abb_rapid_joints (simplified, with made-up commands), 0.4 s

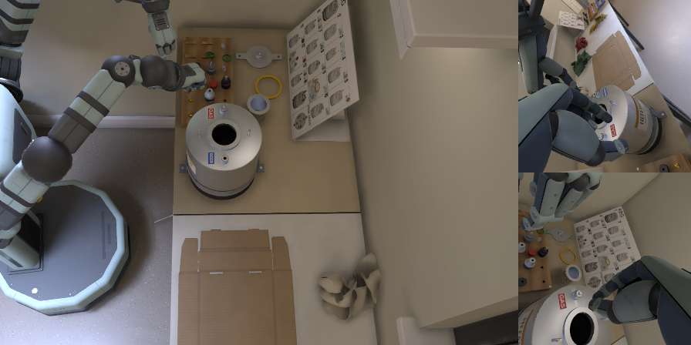R joints 143 -3 59 63 48 -38 -38, 547 62 1154, 2 1 -100, 84 54 2, 0, tips 13 37 104, 14 46 105, 5 37 57, -8 35 50. L joints 150 32 48 77 48 -68 -99, 486 174 1157, 0 1 -100, -22 97 1, 15, tips 13 -20 104, 12 -59 106, 5 -37 62, -8 -33 56. Torso joints 655. Base. Camera 517 -645 2264, 14 38 -91, 99 -14 9
T_ROB_R: MoveAbsJ [143.1,-2.6,59.0,63.0,47.6,-37.9,-38.1], v10, fine, tool0;
T_ROB_R: g_MoveTo 0.0;
T_ROB_R: Set_thumb [12.7,36.8,103.9];
T_ROB_R: Set_index [13.6,46.3,104.7];
T_ROB_R: Set_middle [5.4,37.2,57.0];
T_ROB_R: Set_ring [-8.3,35.2,50.1];
T_ROB_L: MoveAbsJ [150.0,32.4,47.6,77.0,47.8,-67.6,-98.9], v10, fine, tool0;
T_ROB_L: g_MoveTo 15.4;
T_ROB_L: Set_thumb [12.5,-19.8,104.3];
T_ROB_L: Set_index [12.5,-58.7,105.7];
T_ROB_L: Set_middle [5.4,-36.8,62.0];
T_ROB_L: Set_ring [-8.3,-33.5,55.5];
Set_torso [654.8];
Set_base [0.0,0.0,0.0];

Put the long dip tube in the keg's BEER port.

T_ROB_R: MoveAbsJ [143.4,-2.1,59.3,63.8,47.7,-37.6,-37.9], v20, fine, tool0;
T_ROB_R: g_MoveTo 0.4;
T_ROB_R: Set_thumb [12.6,39.2,103.0];
T_ROB_R: Set_index [13.8,43.7,103.8];
T_ROB_R: Set_middle [5.4,37.2,57.1];
T_ROB_R: Set_ring [-8.2,35.3,49.6];
T_ROB_L: MoveAbsJ [150.2,32.6,47.9,77.5,48.0,-67.4,-98.7], v20, fine, tool0;
T_ROB_L: g_MoveTo 15.8;
T_ROB_L: Set_thumb [12.7,-19.7,104.3];
T_ROB_L: Set_index [12.4,-58.5,105.7];
T_ROB_L: Set_middle [5.3,-36.9,62.2];
T_ROB_L: Set_ring [-8.3,-33.4,55.6];
Set_base [-3.9,-3.6,0.0];
